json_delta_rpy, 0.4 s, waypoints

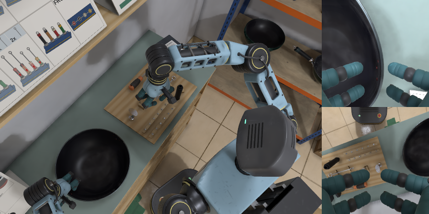R 404 73 370, 0 0 -100, 0 100 0, 13, tips 19 -15 109, 19 15 109, -19 15 109, -19 -15 109. L 376 497 92, 5 -17 -98, -31 93 -18, 30, tips 19 23 109, 19 -23 109, -19 -23 109, -19 23 109. Base. Camera 105 348 1090, 32 -34 -88, -60 -80 9

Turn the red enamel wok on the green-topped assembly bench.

{"right": {"position": {"x": 0.0, "y": -0.1, "z": 0.0}, "thumb": {"thumb_x": 0.0, "thumb_y": 0.4, "thumb_z": -0.1}, "index": {"index_x": 0.0, "index_y": 0.4, "index_z": -0.2}, "middle": {"middle_x": 0.0, "middle_y": 0.4, "middle_z": -0.2}, "ring": {"ring_x": 0.0, "ring_y": -0.4, "ring_z": -0.2}}, "left": {"position": {"x": -0.9, "y": -0.2, "z": -26.0}, "rotation": {"roll": 0.1, "pitch": -0.2, "yaw": 0.0}, "thumb": {"thumb_x": 0.0, "thumb_y": -0.7, "thumb_z": -0.4}, "index": {"index_x": 0.0, "index_y": -0.2, "index_z": 0.3}, "middle": {"middle_x": 0.0, "middle_y": -0.6, "middle_z": 0.3}, "ring": {"ring_x": 0.0, "ring_y": 0.2, "ring_z": 0.3}}, "base": {"forward": 0.0, "left": -0.1, "turn_left": 0.0}}
